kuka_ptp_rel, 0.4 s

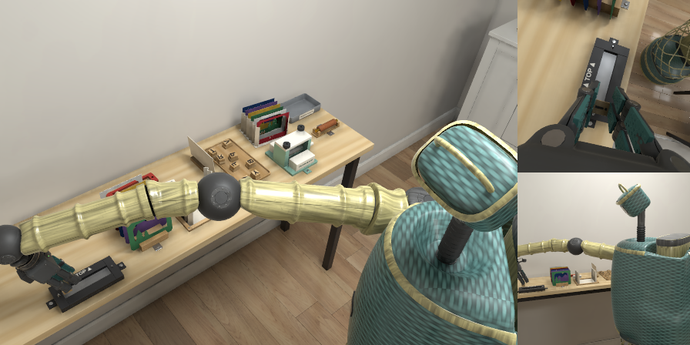R joints 102 -14 46 27 129 104 158, 925 84 79, -24 -33 -91, -81 59 0, 25. Torso joints 505. Base. Camera 327 723 1179, 13 -72 -68, -97 -23 6

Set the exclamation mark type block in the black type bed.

PTP_REL {A1 -0.67, A2 0.16, A3 0.00, A4 -1.10, A5 0.03, A6 0.25, A7 -0.50}
GRIP(20.4)
